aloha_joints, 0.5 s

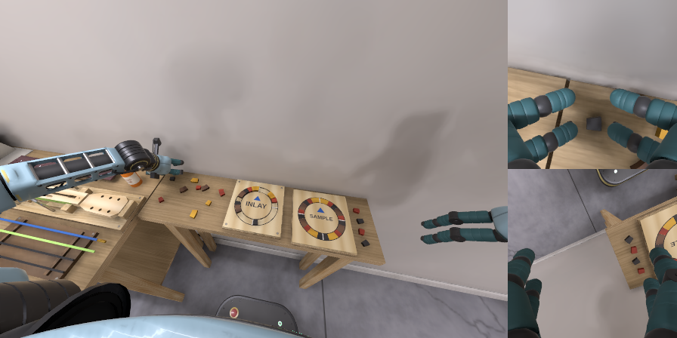R joints 107 103 -85 135 103 -108 -31, 294 -372 208, 0 0 -100, 42 91 0, 112, tips 19 -66 131, 19 66 131, -19 66 131, -19 -66 131. L joints 102 81 -123 108 -122 46 -37, 517 421 36, 52 10 -85, 18 -98 0, 28, tips 19 22 109, 19 -22 109, -19 -22 110, -19 22 109. Torso joints 728. Base. Camera 130 14 546, 65 12 -75, 17 -98 0
[1.775, 1.422, -2.149, 1.890, -2.138, 0.804, -0.650, 0.25, 0.019, 0.022, 0.109, 0.019, -0.022, 0.109, -0.019, -0.022, 0.110, -0.019, 0.022, 0.109, 1.871, 1.794, -1.485, 2.351, 1.799, -1.880, -0.548, 1.00, 0.019, -0.066, 0.131, 0.019, 0.066, 0.131, -0.019, 0.066, 0.131, -0.019, -0.066, 0.131, 0.728, 0.000, 0.000, 0.000]

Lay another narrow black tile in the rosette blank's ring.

[1.773, 1.417, -2.148, 1.893, -2.143, 0.807, -0.640, 0.25, 0.019, 0.022, 0.109, 0.019, -0.022, 0.109, -0.019, -0.022, 0.109, -0.019, 0.023, 0.109, 1.871, 1.794, -1.485, 2.351, 1.799, -1.880, -0.548, 1.00, 0.019, -0.066, 0.131, 0.019, 0.066, 0.131, -0.019, 0.066, 0.131, -0.019, -0.066, 0.131, 0.728, 0.000, 0.000, 0.000]
